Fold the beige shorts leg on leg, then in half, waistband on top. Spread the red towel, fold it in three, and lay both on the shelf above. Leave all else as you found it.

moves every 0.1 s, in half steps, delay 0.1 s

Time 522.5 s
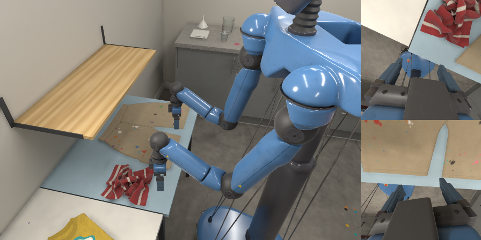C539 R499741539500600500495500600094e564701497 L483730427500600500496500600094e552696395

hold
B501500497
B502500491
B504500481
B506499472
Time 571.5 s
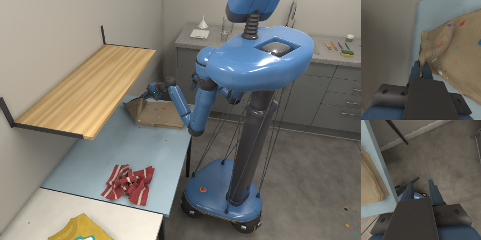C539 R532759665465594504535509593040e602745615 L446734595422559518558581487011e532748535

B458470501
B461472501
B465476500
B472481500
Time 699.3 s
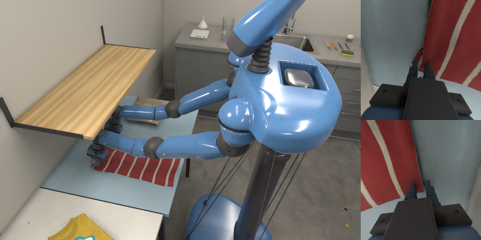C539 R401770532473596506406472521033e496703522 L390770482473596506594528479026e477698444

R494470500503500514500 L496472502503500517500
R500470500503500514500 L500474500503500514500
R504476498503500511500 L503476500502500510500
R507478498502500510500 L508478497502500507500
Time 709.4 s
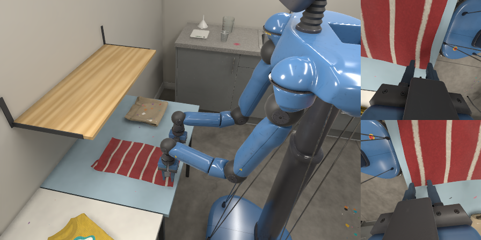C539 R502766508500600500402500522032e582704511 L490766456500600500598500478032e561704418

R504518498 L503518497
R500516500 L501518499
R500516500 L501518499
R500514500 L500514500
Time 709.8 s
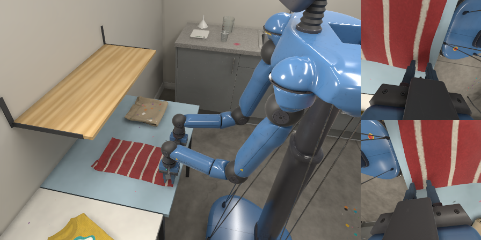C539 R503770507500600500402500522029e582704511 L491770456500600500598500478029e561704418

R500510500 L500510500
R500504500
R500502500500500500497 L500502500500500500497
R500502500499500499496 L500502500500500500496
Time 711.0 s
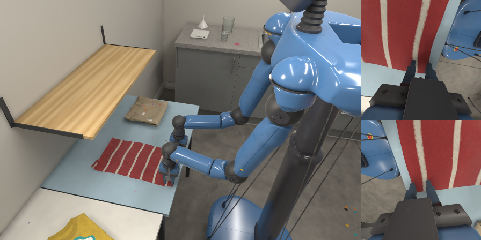C539 R503772507500600500402500522028e582704511 L491772456500600500598500478028e561704418

hold
R500502500500500500494 L503502500500500500494
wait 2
L500502500
hold
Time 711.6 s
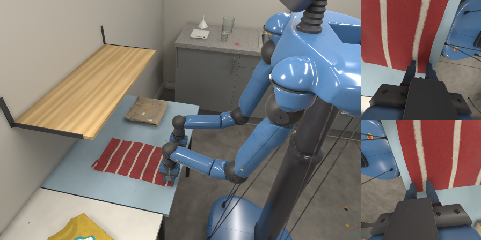C539 R503772507500600500402500522022e582704511 L491772456499600500598500478028e561704418

hold
R501502501500500500494 L500502500500500500495
hold
L500502500500500500497
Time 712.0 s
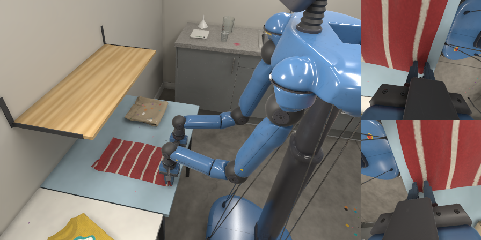C539 R503772507500600500402500522017e582704511 L491772456500600500598500478018e561704418

R500502500499500499494 L500502500500500500493
hold
hold
R501502501500500500496 L500502500500500500496
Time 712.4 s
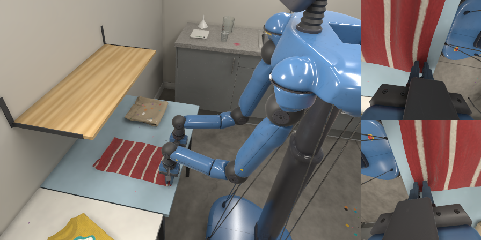C539 R503772507500600499402500522012e582704511 L491772456500600500598500478012e561704418

L500502500500500500496
hold
R501502501501500499495 L501502499500500500495
R501502501501500499495 L501502499500500500495
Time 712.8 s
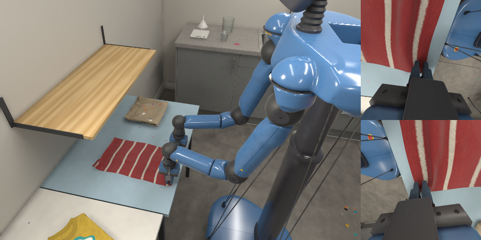C539 R503772507500600499402500522010e582704511 L491772456499600500598501478011e561704418

hold
hold
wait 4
R507492498 L507492498
R514482497 L514484497
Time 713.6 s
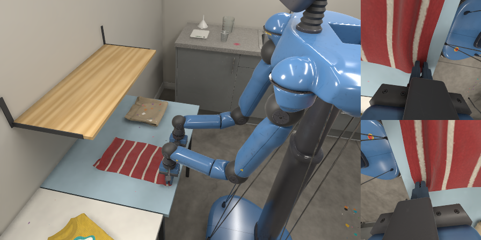C539 R503772507500600499402500522002e582704511 L492772456499600500598501478009e562704418

R524482495 L524484495
R532488492501500501500 L535490492
R537494490 L538492492
R539496490 L539496493499500501500
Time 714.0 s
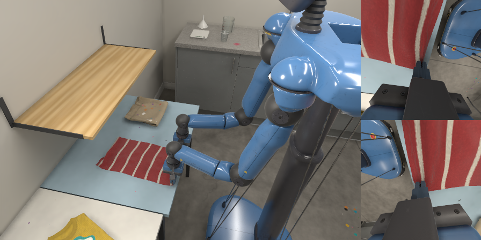C539 R509769506500600500402500522002e587705511 L497769455499600500598501478003e566705416

R539498490499500501500 L539500493500500503500
R539500490500500503500 L539500490
R542502490 L542500490
R545500490 L545500490
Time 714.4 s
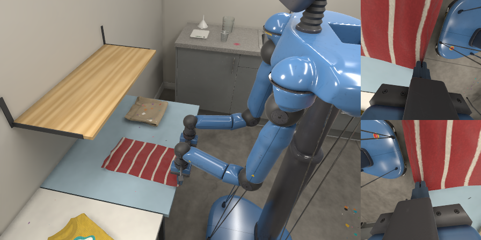C539 R518769504498600500402498522002e597707512 L506769453498600500598502478003e575707411

R545500490499500501500 L545500490500500503500
R546500489500500503500 L545500490
R549500489 L549500489
R551500490 L552500489501500501500
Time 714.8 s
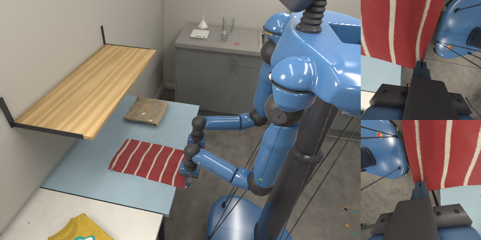C539 R528769501497600500402497522002e607707513 L516769451496600500598504478003e583707406

R552500489 L552500489
R553500487500500503500 L552500489
R556500487 L555500489
R555500489 L556500487500500503500
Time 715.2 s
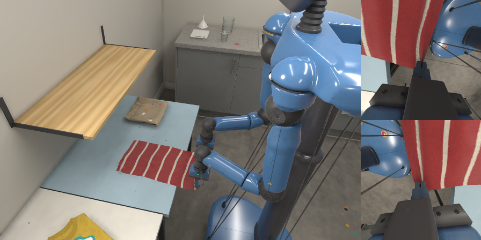C539 R540769499496600501402496522002e619706515 L528769448496600501598504478003e592706399

R545500490500500500500 L548500490
R534500493 L534500493
R518500495 L517500497
R504500498500500500500 L504502498
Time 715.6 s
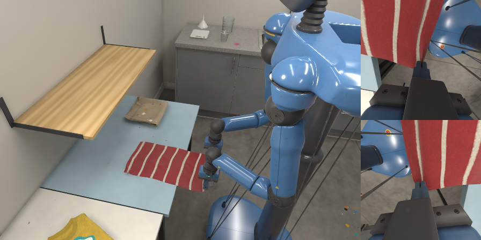C539 R549769497495600501403495522002e627704519 L538769446494600501597506478003e598704391

hold
hold
hold
hold
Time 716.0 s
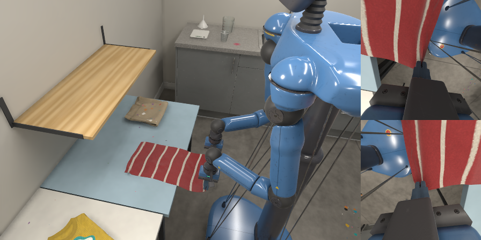C539 R549769497495600501403495522002e628704519 L538769446494600501597506478003e599704391

R497488500 L497486500
R494474500500500503500 L493474502501500501500
R489462503 L485462505
R485454505500500503500 L482454505500500503500
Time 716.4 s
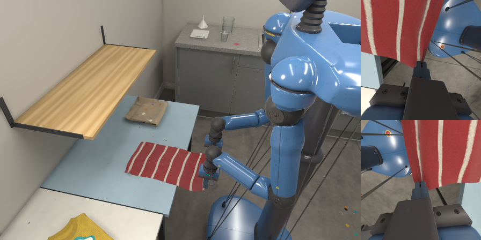C539 R548765497494600501403494522002e628704519 L537765446494600501597506478003e599704391

R479452505502500504500 L478452506500500506500
R476456505 L475456506
R475462504502500504500 L472462506500500503500
R473468505 L471468508500500503500
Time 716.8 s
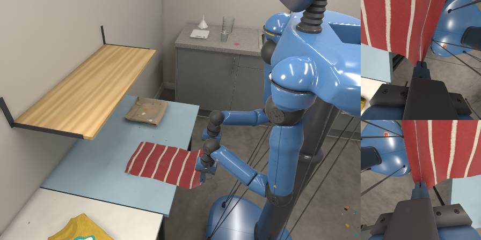C539 R543755498491600501403491522002e625704518 L531755448491600502597509478003e597705393

R471474508 L468474508
R468478508500500497500 L465478508499500499500
R463482510 L461480510498500496500
R458482510498500496500 L456480511
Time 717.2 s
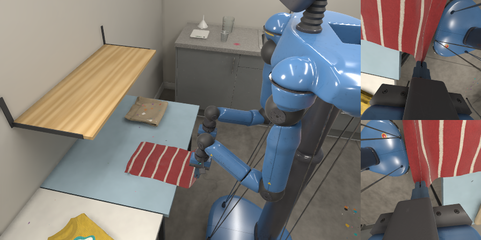C539 R536749500492600502403491522002e619706516 L524749449491600501597509478003e592706399

R455484510500500494500 L454484511500500497500
R455486510 L451486511498500496500
R454490511500500497500 L451488511498498496500
R455492513498500496500 L454492511500500494500
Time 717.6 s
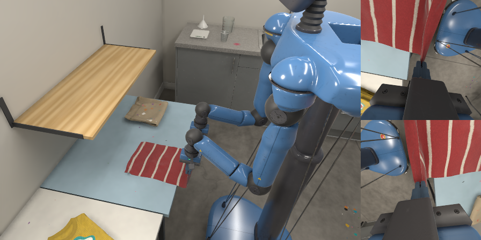C539 R526746502494600501403494522002e608707513 L513746452494600501597506478003e582707407

R456496511498500493500 L455498510498500493500
R459502508498500490500 L456502511497500492500
R461510510497500489500 L456508511498500490500
R461516510497500489500 L458516510498500487500
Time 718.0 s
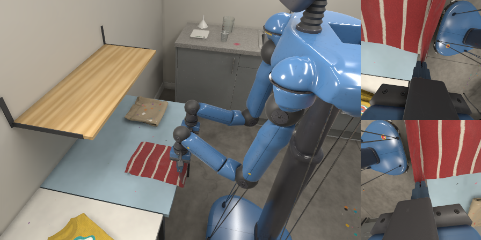C539 R517746504501600500402501522002e595707511 L503746454500600499598500478003e571706414

R461520510498500487500 L458520510498500487500
R462524511498500487500 L459524508497500489500
R465526508497500489500 L462526508497500489500
R468528508497500489500 L463528510497500489500
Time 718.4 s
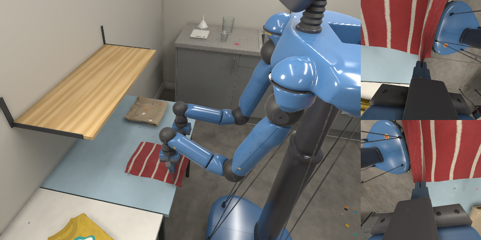C539 R508751507511599497403511522002e582704511 L494751456510599497597489478003e559703419

R471528508498500487500 L468528508497500486500
R472530506497500486500 L472530506497500486500
R476532505495500485500 L475532506497500486500
R480536506497500483500 L476536505497500483500
